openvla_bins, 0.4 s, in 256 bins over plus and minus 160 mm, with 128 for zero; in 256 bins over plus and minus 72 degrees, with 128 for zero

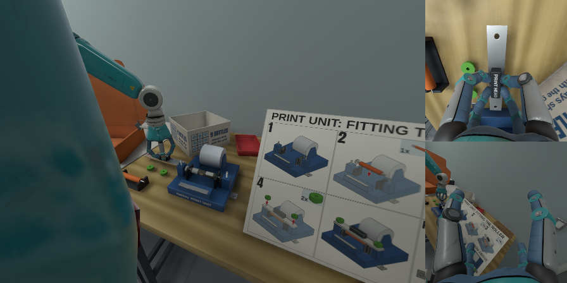R 385 -70 -57, -21 -38 90, 92 24 32, 126, tips 0 -73 123, 72 0 123, 0 72 123, -72 0 123. L -190 52 542, 1 89 46, -39 -42 82, 20, tips 0 15 121, 17 0 121, 0 -18 122, -17 0 121. Base. Head 54 27. Camera 334, 0 -89 -46

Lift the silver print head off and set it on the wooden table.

128 128 128 128 128 128 255 128 128 128 128 128 128 128 128 128 128 128 128 128 139 133 128 128 128 10 128 128 129 128 128 128 128 128 127 128 128 128 128 128 128 128 128
